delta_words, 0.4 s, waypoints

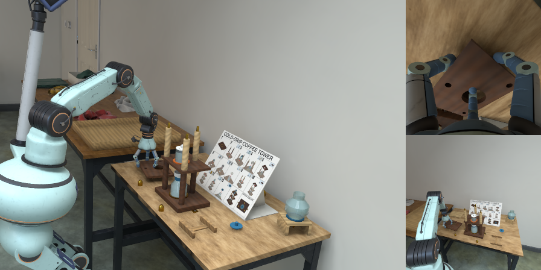R -226 805 1985, 0 100 1, 85 0 52, 76, tips 0 -44 146, 42 24 146, -40 22 146. Base. Camera 839, 3 30 95, 100 -9 0

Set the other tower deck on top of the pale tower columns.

R up 15 tipaway 0 close 16t500534487i454475478m545476478 B500500500
